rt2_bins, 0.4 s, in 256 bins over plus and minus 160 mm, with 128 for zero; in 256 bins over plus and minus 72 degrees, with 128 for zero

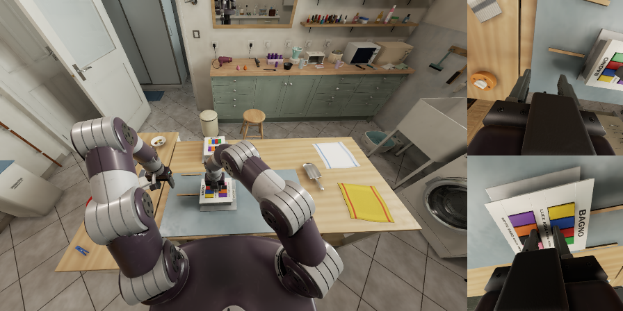R 439 80 94, 3 2 -100, 0 100 2, 32. L 420 321 173, -1 0 -100, 1 -100 0, 56. Base. Camera 20 -1 857, 65 -2 -76, -3 -100 0

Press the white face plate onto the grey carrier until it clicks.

0 128 128 128 129 128 128 255 128 128 128 128 128 128 102 128 128 128
